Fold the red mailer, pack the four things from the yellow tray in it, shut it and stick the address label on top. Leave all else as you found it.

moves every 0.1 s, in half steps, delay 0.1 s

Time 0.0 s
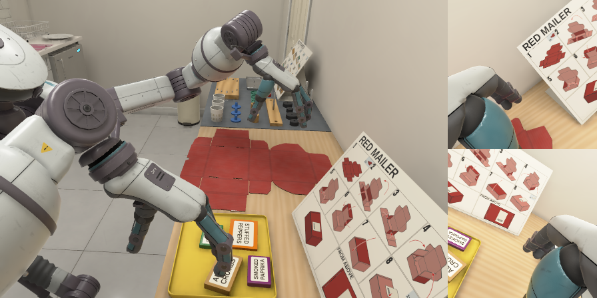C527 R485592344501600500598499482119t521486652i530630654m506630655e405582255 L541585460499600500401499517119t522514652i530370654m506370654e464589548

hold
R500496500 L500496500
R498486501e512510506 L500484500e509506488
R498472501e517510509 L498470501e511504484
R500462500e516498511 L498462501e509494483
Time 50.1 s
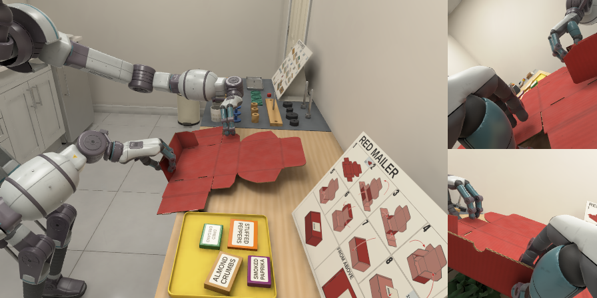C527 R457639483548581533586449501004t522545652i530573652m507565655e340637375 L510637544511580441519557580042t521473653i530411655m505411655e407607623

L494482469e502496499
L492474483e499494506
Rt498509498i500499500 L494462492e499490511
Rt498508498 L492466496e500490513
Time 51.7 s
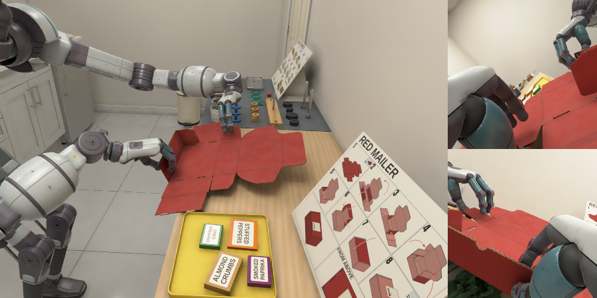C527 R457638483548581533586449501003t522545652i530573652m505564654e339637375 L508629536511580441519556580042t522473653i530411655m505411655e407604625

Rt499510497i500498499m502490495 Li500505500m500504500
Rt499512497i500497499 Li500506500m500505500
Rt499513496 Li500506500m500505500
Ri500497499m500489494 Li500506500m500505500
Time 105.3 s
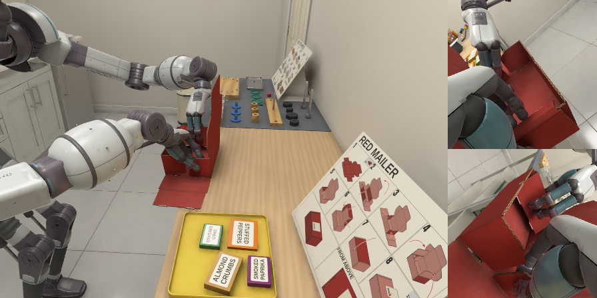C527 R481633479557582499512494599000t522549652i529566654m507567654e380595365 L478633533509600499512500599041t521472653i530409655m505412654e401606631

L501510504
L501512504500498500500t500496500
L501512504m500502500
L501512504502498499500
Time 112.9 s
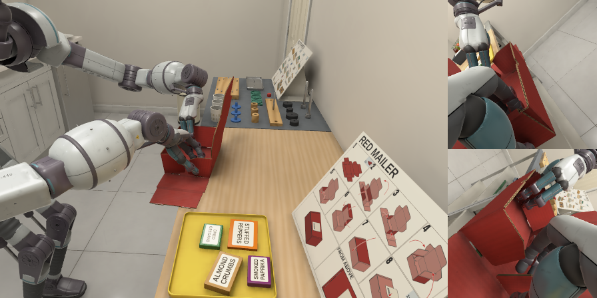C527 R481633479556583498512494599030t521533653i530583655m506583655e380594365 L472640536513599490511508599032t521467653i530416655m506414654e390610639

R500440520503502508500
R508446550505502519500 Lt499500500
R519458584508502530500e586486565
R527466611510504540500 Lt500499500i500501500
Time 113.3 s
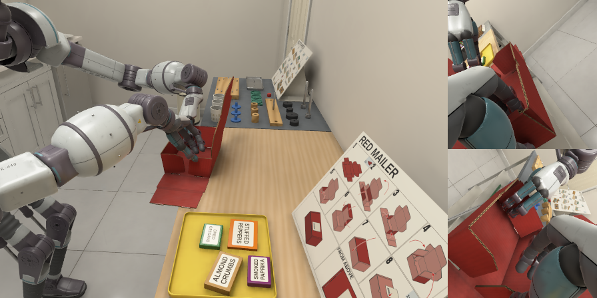C527 R481622484551586500513493599030t521533653i530583655m506583655e386591368 L472640536513599490511508599033t522468653i530415655m506414654e390610639

R529472624510506545500
R529476624510506545500
R524486610508504534500e575494601
R517500588506502518500
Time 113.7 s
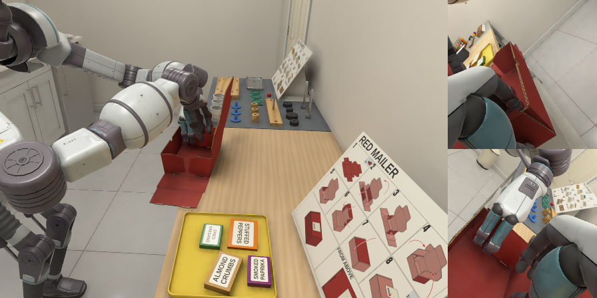C527 R486616509521598505519490598030t521533653i530583655m506583655e408590391 L472640536513599490511508599033t521468653i530415655m506414654e390610639

R511510570503502508500
R509516564
R505514549
R503508523500500497500
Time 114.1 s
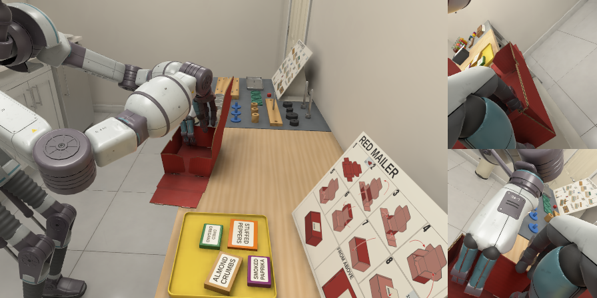C527 R488617527511599508521490597030t521533653i530583655m506583655e417591406 L472640536513599490511508599033t521468653i530415655m506414654e390610639

hold
hold
hold
hold
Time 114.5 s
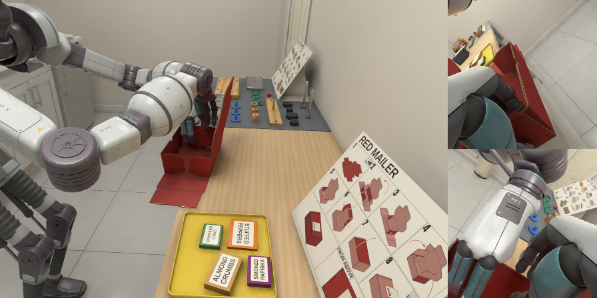C527 R488618530512599508521490597030t521533653i530583655m506583655e418591408 L472640536513599490511508599034t521468653i530415655m506414654e390610639

R504508502495498506500
R507516500493498513500
R507520500494500509500
R502522496
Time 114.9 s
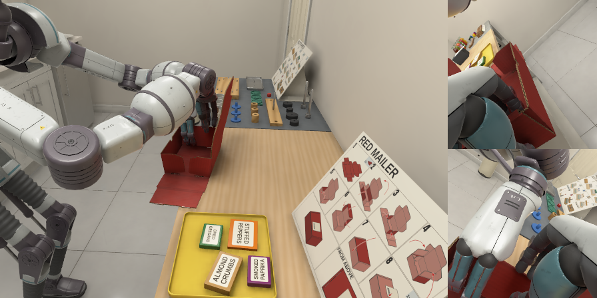C527 R489620530508600505520493598031t521533653i530584655m506583655e419591410 L472640536513599490511508599034t521468653i530415655m506414654e390610639

hold
Ri500498500
R500518497i500497500
hold
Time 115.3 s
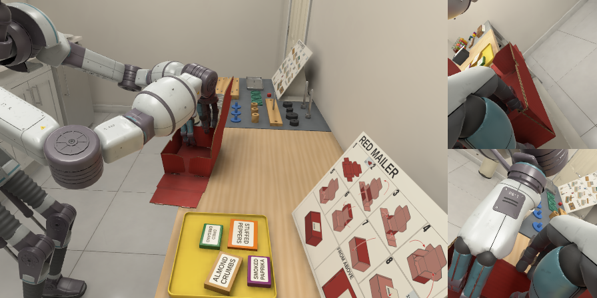C527 R489621530507600506521493598031t521533653i530585655m506583655e419591410 L472640536514599490511508599034t521468653i530415655m506414654e390610639

Ri500496500
R501520494
R501524492
R501528492
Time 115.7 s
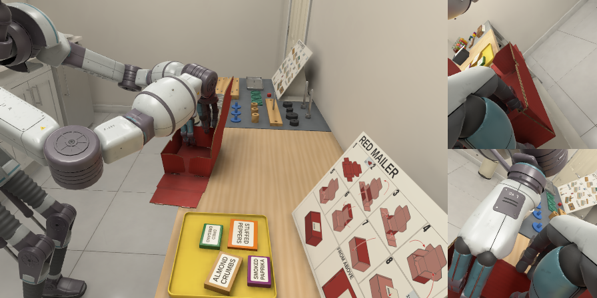C527 R489621530507600506521492597031t521533653i530585655m506583655e419591410 L472640536514599490511508599034t521468653i530415655m506414654e390610639

R501530492i500495499
R501530492
Ri500494499
Ri500493499
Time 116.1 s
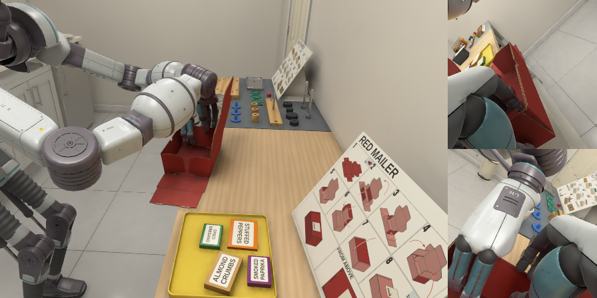C527 R489621529507599507521491597032t521533653i530586655m506583655e418592410 L472640536514599490511508599033t521468653i530415655m506414654e390610639

Ri500492499
Ri501491499
hold
Ri501490499 Lt500497499i500503499
L504502505t501490498i500507498m500503500
Ri500489499 L503502508t501482496i500513497m500505499
Ri500489498 Lt502477494i499516496m500507498
Li499515496m500506498
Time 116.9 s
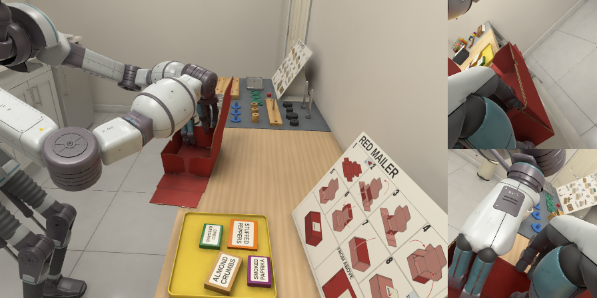C527 R489621529507599508521491597031t521533653i530585655m506583655e418592410 L472640537514599490511508599026t522463652i530418654m506416654e390610639

Ri500489497 Lt502480494i499515496m500507498
Li500516495m500507498
Rm500503501 L504498499
Ri499490498m500504502 Lt502482494i500516495m500507498
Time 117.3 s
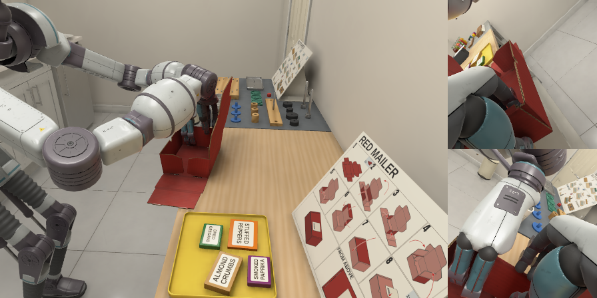C527 R489621529507600507521492597029t521533653i531584655m506581653e418592410 L472640538513599490511508599018t521458652i530421654m506420653e389610639

Rm500505502 L504496499
L507496500
Ri499489497m500506502
Rm500506503 L507496500t502481494m501507498
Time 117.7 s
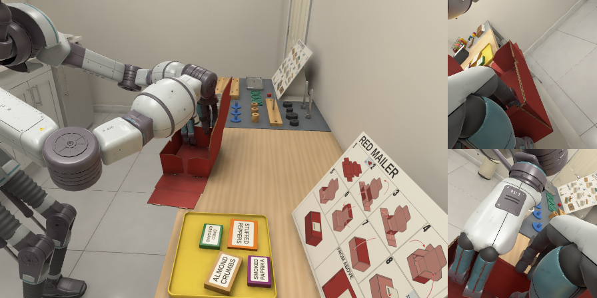C527 R489621529507600507521492597030t521533653i530584655m506581653e418592410 L472640537513599490511508599017t522458652i530422654m506421653e390610639

hold
Rm500507503
Rm500508504
Ri499488497m500509504
hold
Rm500510504
hold
Rm500511505
Rm500512505
R501524494
R499520496i499487497m500513505
R500516497 L505498504
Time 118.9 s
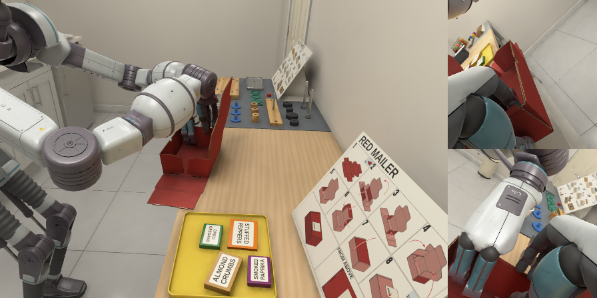C527 R489621529508600506521492597030t521533653i530584655m506581653e418592410 L472640537513599490511508599016t522458652i530423654m506421654e390610639

R500512497m501514505
R502512499 L505498504
R500512500i500486496m501514505
R499512498i500485496
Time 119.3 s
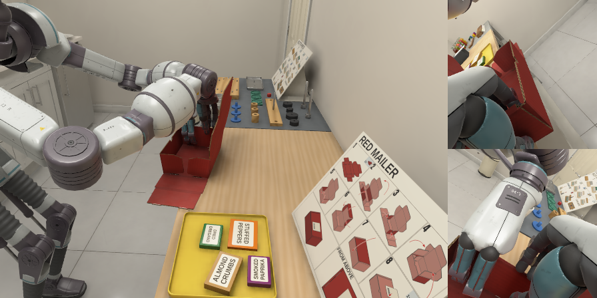C527 R489621529507600506521493597030t521533653i530585655m506581654e419591410 L472640537513599490511508599016t522458652i530422654m506421654e390610639

Rm500515505e503494500
hold
Rm499516505
Ri499484495
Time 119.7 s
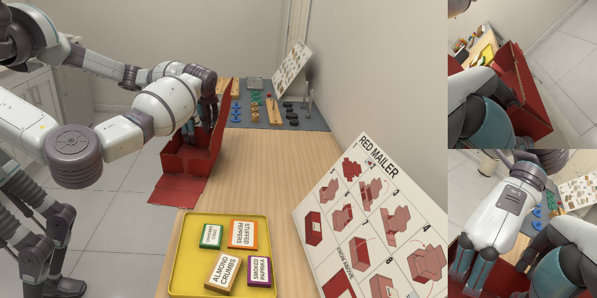C527 R489621529507600505521493597030t521533653i530585655m506582654e419590410 L472640537513599490511508599016t522458652i530422654m506421654e390610639

Lt500482494i499515495m500508497
Rm499517505
hold
Ri500483495
Rm500518505
hold
Ri500482494
Rm499519505 Lt498491500i500506500m499508499
Lt497493501
Rm499520505
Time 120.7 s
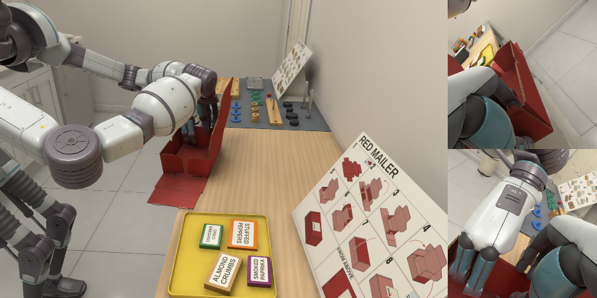C527 R489621529507600505522493597030t521533653i530585655m506582654e419590410 L472640537513599490511508599017t522458653i530422655m506421655e390610639

Ri500481494
hold
Rm499520505 Lt499491499i500506499
Ri500480493m499521505
hold
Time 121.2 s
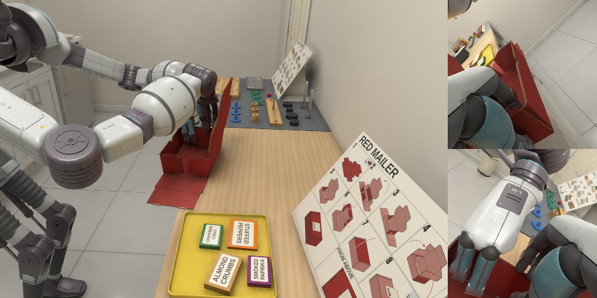C527 R489621529508600505522493597030t521533653i530585655m506582654e419590410 L472640537513599490511508599017t521459655i531422656m505421656e390610639

hold
Ri500479493m499522505
hold
Rm499523505
Ri499478493
Rm498523505 Lt499494499i500504499m500505498
Rm498524505 L503504500t500499500i500501500m500501500
L503504498t500501500i500499500m500499500
Ri500477492 L504504495
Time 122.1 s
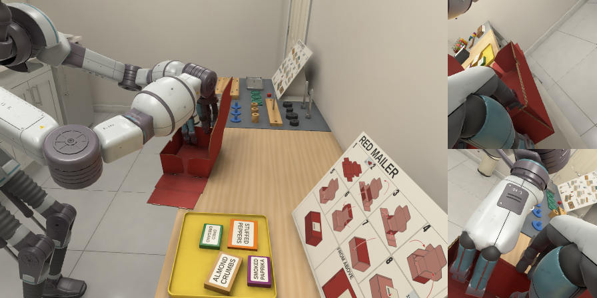C527 R489621529508600505522493597031t521533653i529585655m505582654e419590410 L472639537513599490511508599019t521460656i531421656m505420656e390610639

L502504493t500500499i500499500m500499500
Ri500477492m499524505
Rm500523505 L502504499t500503499i500497499m500496499
Ri501508504m501488498 Lt500506499i499495499m500494499
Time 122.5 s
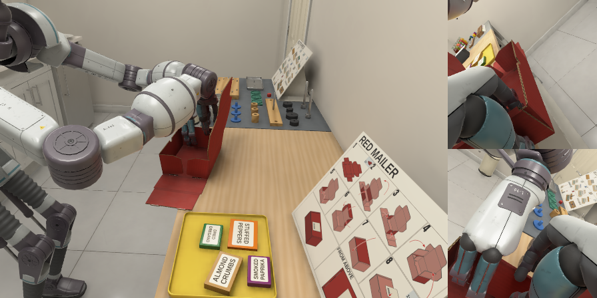C527 R489622529507600505521494598031t521533653i529564648m504604659e419591409 L472640536513599490511508599022t521461656i531419657m505418656e391610638

Ri501518507m501480496 Lt500509498i499492498m501491498
Ri501518506m501480496 Lt500508498i498491498m501488498
Ri500512503 Lt500508498i499489497m501491499
Ri500512503m501491498 Lt501504499m500495500
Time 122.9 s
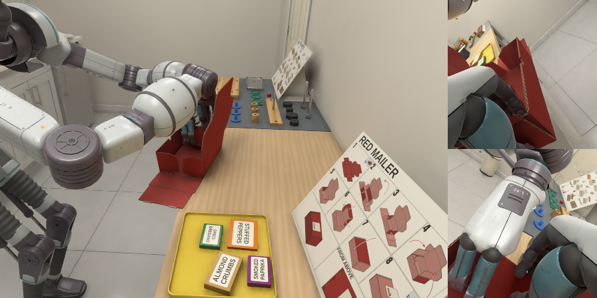C527 R489622529507600504521494598029t521533653i530574652m505590656e419590410 L472640536513599490511508599042t521471654i530410654m506407654e391610638

Ri500513503m501490497 Li500493499
Ri500514503m501489496 Lt501497500i500499501
Ri500515503m501487496 Lt501492499i500504501m500501500
Ri500517503m501486495 L497502500i500506501
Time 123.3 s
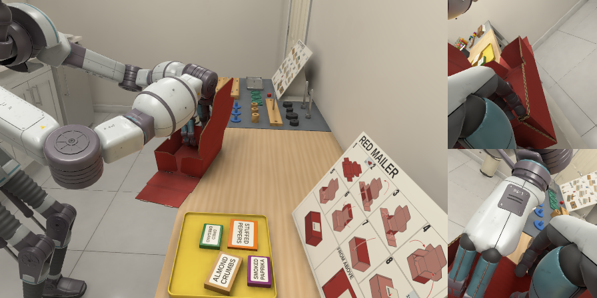C527 R489622529507600505521494598030t521533653i530575653m505590656e419590410 L472640536513599490511508599049t521473653i529403653m506404654e390610638

Ri500518503m501485495 L496504501t500492499m500502500
Ri500520503m501484494 Lt501492499i500503501m500503500
Ri500522504m501482494 Lt502492499i500503500
Ri500523504m501481493 Lt503491499i500504500m500503500
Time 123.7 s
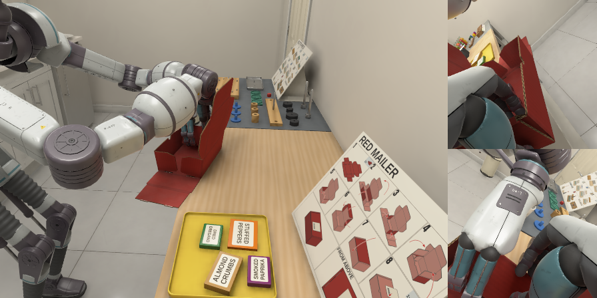C527 R489621529506600505520494598030t521533653i530576652m506590656e419590410 L472640537514599490511508599042t520469653i529408654m506406654e390610639

Ri500524504m501480493 Lt503489498i500505499m500503499
Ri500525504m501479492 Lt503488498m500503499
R500510500i500526504m501478491 Lt503487497i500505499m500504499
R500516497i501528504m501477491 Lt503487497i500505499
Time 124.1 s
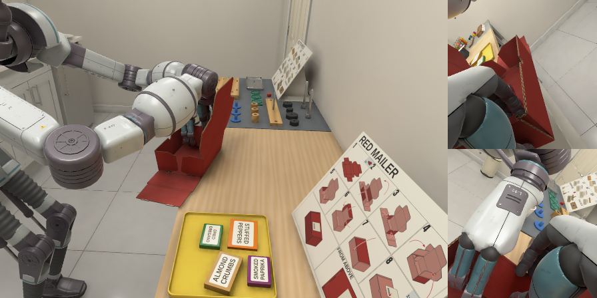C527 R489621529506600505520494598030t521533653i529577653m506590656e419590410 L472640537514599490511508599037t520467653i529411654m506408653e390610639

R500520497i501529504m501475490 Lt503489498i500503500m500501500
R500524497i501531504 Lt503492499i500501500
R500524497i501532504m501473489 Lt503495500i500498501m500499501
R500526497i501534504m501472488 Lt503496500i500497501m500498501
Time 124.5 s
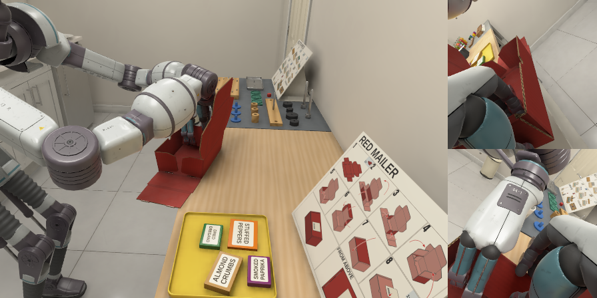C527 R489622528507600506520493598030t521533653i529577653m505590656e418591409 L472640537514599490511508599035t520467653i529413654m506410653e390610639

Ri502535504m501471488 Lt503497500
Ri502536504m502470487 Lt503498500i500498500m500498500
Ri502537503m502469486 Lt501499500i500498500
Ri503538503m502467485
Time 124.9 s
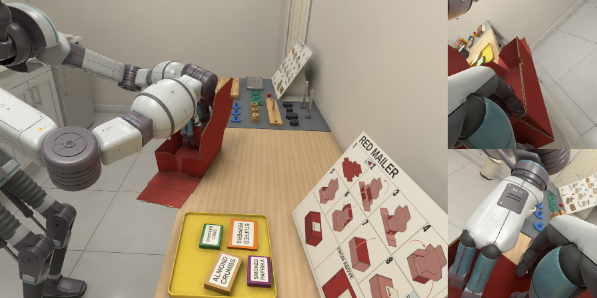C527 R489621528507600507520492598031t521533653i529577654m506590657e418591409 L472640537514599490511508599040t520468653i529410655m506407654e390610639

Ri502539502m501466484 Li500498500
Ri502540502m501465483 Lt501499499
Ri502542502m501464482 Lt502497499
R502520499i503543502m502463482 L504502499498504501500t502490498i500505499m500502500
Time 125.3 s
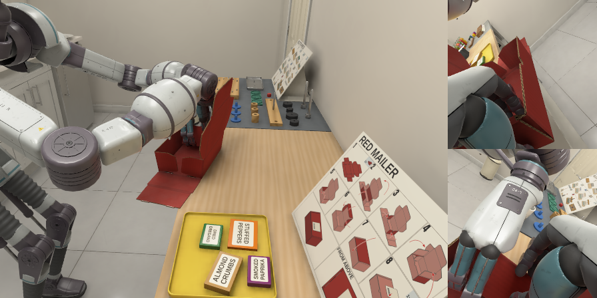C527 R489622528507600507519492598030t521533653i529577653m505590656e418591409 L472640537514599490511508599042t520470653i529408655m506407654e390611639

R502514499i504544502m503463481 L507502500498510501500t503480496i500511498m500505499
R503506500i504545501m503462480 L508502501500514500500t504474493i500515497m500508498
R503500500 L507500500500514500500t502476493i500511498
R501502502496508501500m503496498 L506500498500514500500t501477493i500509498m500505499
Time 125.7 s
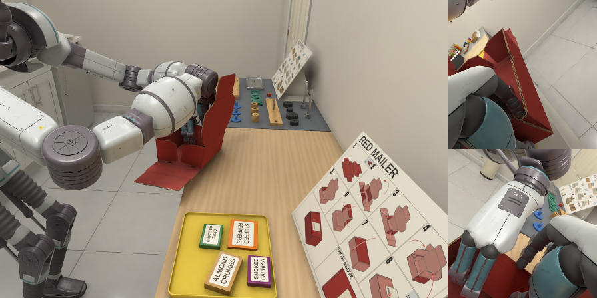C527 R489621528506600505520493598029t521533653i532606657m506558641e419591409 L473640537513599489518509598028t524462652i529415653m506413653e391610638

R502484499497512500500i500502500m499523514 L507500500500514500500t497482495i501512498m500503500
R499478498498512497500i497471501m499528515 L503498500500510500500t499488496i500516496m501505499
R499480498499512496500i497465500 Lt500489497m501507499
R497488500i498471499m500509504 Lt500490497
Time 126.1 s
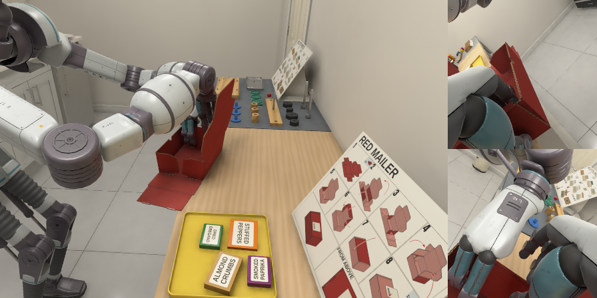C527 R489618528508600503527495596038t521533653i531604656m506577652e419589409 L474640537512599487526509596020t521454650i530415654m506414653e394610635

Ri499487498 Lt501491498i500512497m500505499
Rm500502501 Lt501493498i500507498m500503499
Ri500498500 Lt500495499i500505499m500502499
Lt500497500i500502500m500501500
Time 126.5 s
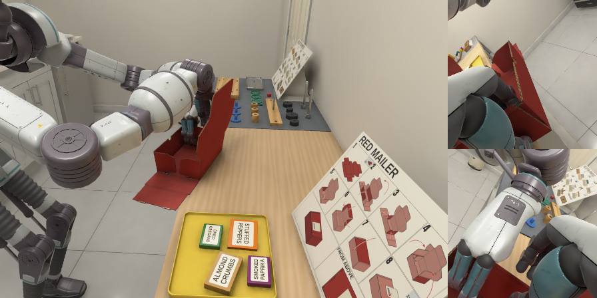C527 R489617528508600503529494596030t521533653i530584654m506583655e419588408 L474640537512599488526509596020t521457651i530417654m506416653e394610635

R500500503500496500500 L497500500500494500500t500499500i500503500
R498500504500490500500 L493500498500490500500i500505499
R498500507500486500500 L493502498500488500500i500503499
R498500507500486500500 L493500498500486500500t500499500i500501500
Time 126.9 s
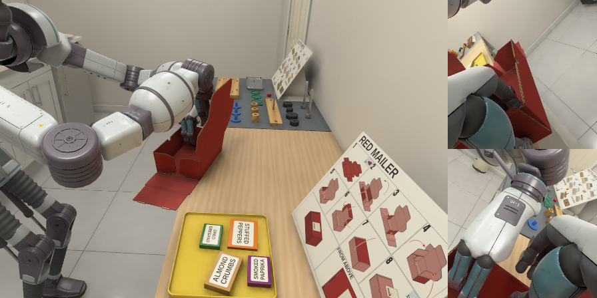C527 R489617528509600504524494597030t521533653i530583655m506583655e419588408 L473640537512599489521509597023t520459652i530417654m506415654e393610636

R498502507500486500500 L493500498500486500500t501499500
R496500505500486500500 L493502498500486500500m500501500
R496500505500486503500e504496509 L493502498500486500500
R498500504500486503500 L493502498498486501500t502499500i500499500
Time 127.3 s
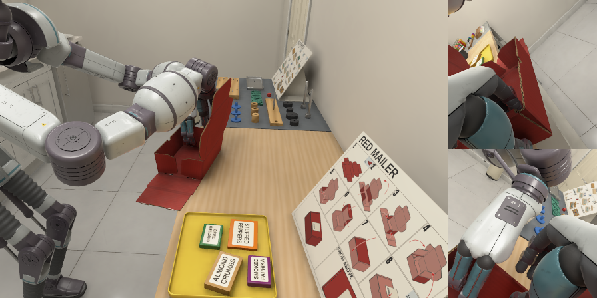C527 R488617530508600505514494599030t521533653i530583655m506583655e420589411 L472640536513599490511508599024t519460653i530417654m506415654e390611638

R499500506500488500500 L493502498498486501500m499500500
R498502507500488500500 L493502498500486500500t502500500
R498500504500492500500 Li500499500
R498500501 Lt502498500m500501500
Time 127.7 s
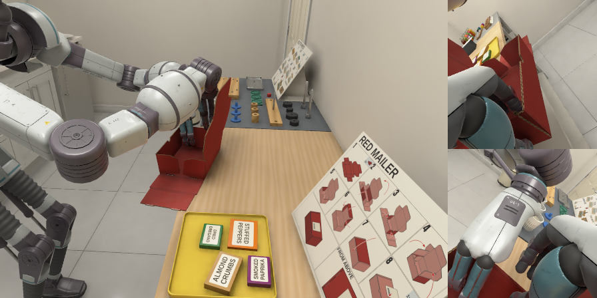C527 R487617531507600505504494600030t521533653i530583655m506583655e421588413 L470640536514599492501508600027t520462653i530416654m505414654e388611641

Lt502496499i500501500
Lm501502499
hold
R502502493500506500500 L502500499500504500500t500499500i500499500m500501500
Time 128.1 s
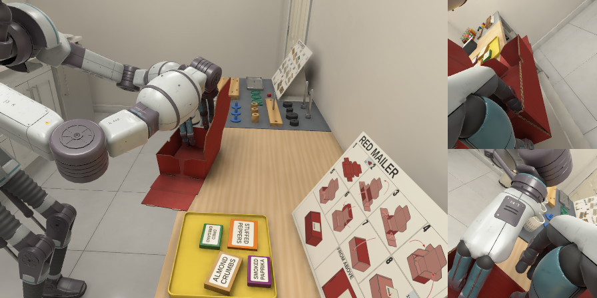C527 R487617531507600505504494600030t521533653i530583655m506583655e421588413 L470640536514599491501509600025t521461653i530416654m506414654e387611641

R503502488501514502500 L505500496500512500500t499501500m499500500
R503502485500518503500 L507502492500516500500t499502500i500498500m499499500
R503502485500518503500 L507502492500516500500t499502500i500498500m500499500
R503504485501516502500 L506502495500516500500t500501500i500498500m500498500
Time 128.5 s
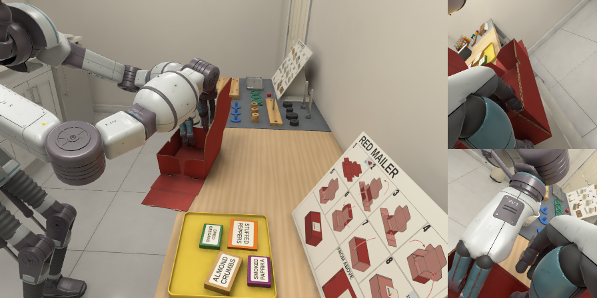C527 R488617528506600504514495599030t521533653i530583655m506583655e420589411 L471640535513599490510509599029t520463653i530415654m505413654e389611639

R501508489500512500500e492498483 L506500495500516500500
R501516494500506500500e496500491 L505502496501512502500
R500520497500502500500
R499526498 L500502500500502500500m500501500
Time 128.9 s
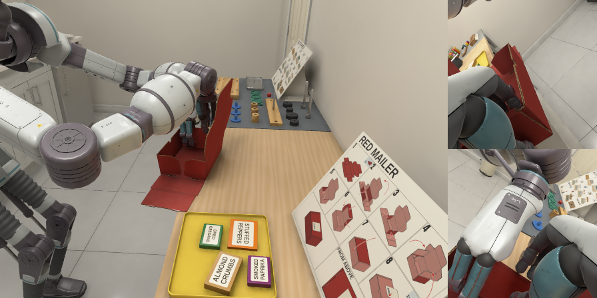C527 R488620526506600504521495598030t521533653i530583655m506583655e419588408 L472640534512599489520509598032t520464653i530412654m505411654e393611636

R500520500 Lm500502500
Lm500503500
R500516497 Lm500503500
L503502500
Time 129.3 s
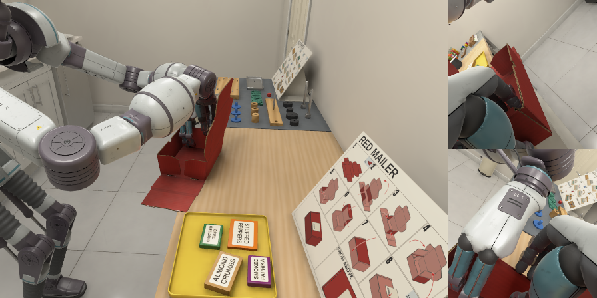C527 R488621527507600505522493597030t521533653i530583655m506582653e418590407 L472640534512599488520509598032t520465653i530412654m505413654e393611635

R500516497m500502502 Li500501500m500502500
Lm500502500
Rm500502503
Lm500502500
Rm499503503 Lm500502500
Lt499498500
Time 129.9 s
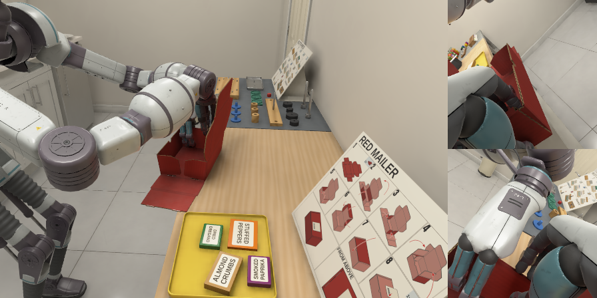C527 R488621527507600506522493597030t521533653i530583655m506582654e418590407 L472640534512599488520509598031t520464653i530413654m505414655e393611635

Rm499503503 Lm500502499
Rm500504503 Li500501500
Li500502500
Li500503500
L504502499t500499499i500502500
Rm500504504
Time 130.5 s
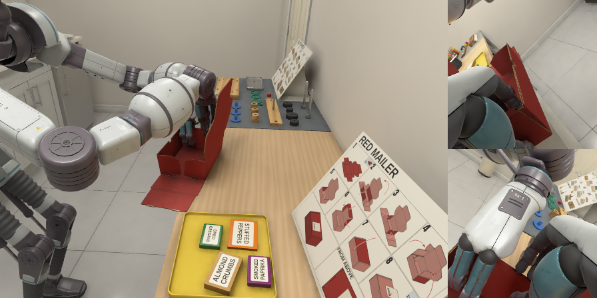C527 R488621527507600506522493597030t521533653i530583655m506583654e418590407 L472640534512599488520509598029t520464653i530415654m505415654e393611635

Li500502499
Rm500504503 Lt500498500
Rm500502501
R500512497
R500502497
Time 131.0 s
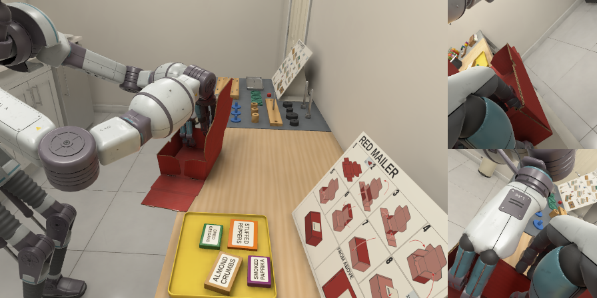C527 R488621527507600505522493597031t521533653i530583655m506585656e418590407 L472640534512599488520509598028t520464653i530416654m505416654e393611635

R502496496m500501500
R504492495m500500499 Li500501500m501501500
R504492492i500499499m500498498 Lm501500500
R503496488 Lt501499499
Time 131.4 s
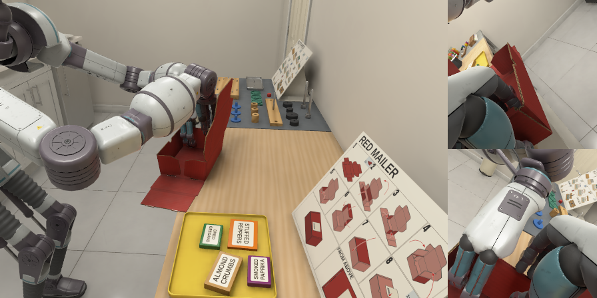C527 R488620526506600504522494597032t521533653i530583655m506586656e418590407 L472640534512599488520509598028t520464653i530416654m506416654e393611635

R501504489m500498499
R501510494
R500514500i500500501 Li500501501m499500500
R501516502
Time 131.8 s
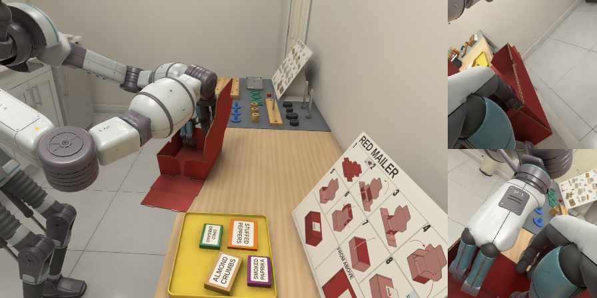C527 R489621524506600504522495597030t521533653i530582654m506583654e417590406 L472640534512599488520509598028t520464653i530416654m506416654e393611635

R500516500i500502501 Lt500498500
R500516500 Lm500499500
Rm500501501
Ri500505501 Lt500498500i500501499
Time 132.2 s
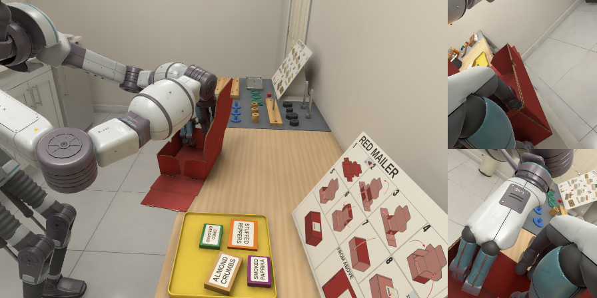C527 R489621524507600505522493597028t521533653i530580654m506582654e417591406 L472640534512599488520509598028t520464653i530416655m505415654e393611635

Rm500502502 Lm500501500
Ri500506501 Lm500501500
Lt500498500
Ri500505501m500502501
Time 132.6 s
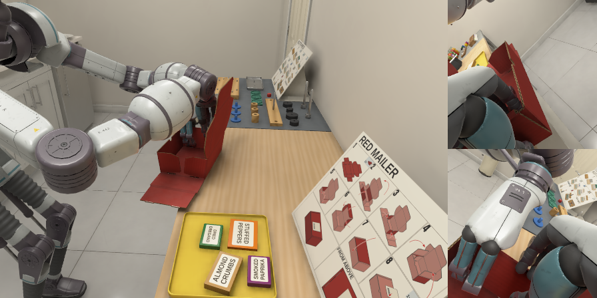C527 R489622524507600505521493597029t521533653i530582654m506583654e417591406 L472640534512599489520509598028t520464653i530416654m505416654e393611635

hold
hold
hold
hold
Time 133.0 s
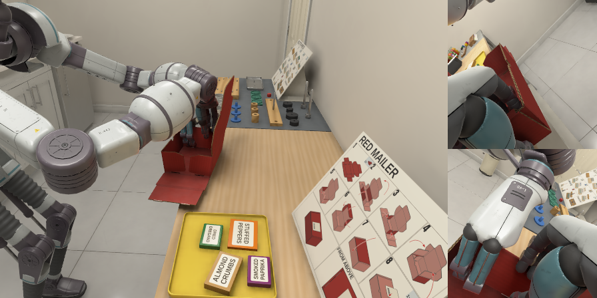C527 R489623524506600505521494597031t521533653i530584655m506584655e417591406 L472640534512599489520509598028t520464653i530416654m505416654e393611635

R497502482498500501500
R495500464
R495496454498500501500i501500500
R493494455500498503500i500497499m500499499e486490468
